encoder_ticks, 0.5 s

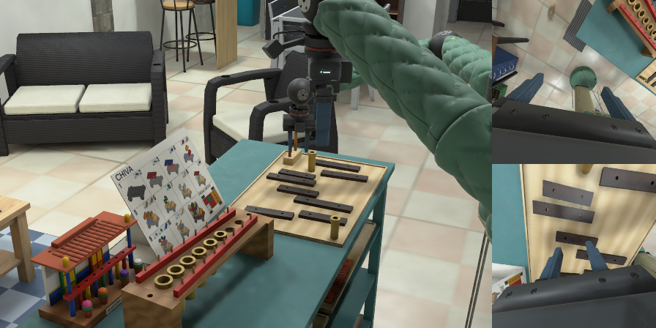R joints 89 89 -104 100 87 -75 99, 605 -721 162, 0 -1 -100, -100 -6 0, 45. L joints 119 62 -85 117 -63 110 -120, 589 316 636, 0 0 -100, 0 -100 0, 110. Torso joints 789. Base. Camera 644 1303 1003, 6 -91 -41, -100 -7 0
3056,3056,864,3188,3034,1200,3170,45,3403,2754,1077,3375,1329,3300,683,110,789,0,0,2048

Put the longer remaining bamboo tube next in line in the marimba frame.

3017,3105,885,3088,3066,1221,3017,45,3402,2754,1076,3374,1328,3300,681,110,789,0,0,2048
